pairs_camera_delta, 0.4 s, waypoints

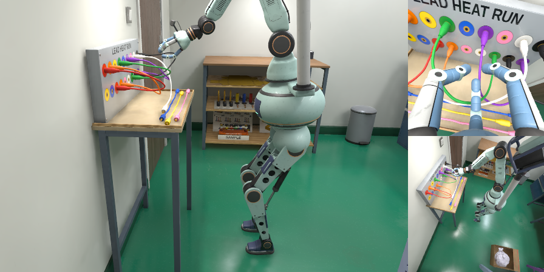R -206 -414 1529, -87 48 12, 12 -3 99, 23, tips 0 -18 147, 17 10 147, -18 10 147. Base. Camera 1245, 1 -93 -36

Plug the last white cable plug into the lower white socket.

position x=+55 y=+48 z=-54 rotation rx=+15.1 ry=-25.8 rz=-9.8 grip=-23 thumb thumb_x=+0 thumb_y=+12 thumb_z=-4 index index_x=-14 index_y=-9 index_z=-6 middle middle_x=+14 middle_y=-8 middle_z=-6
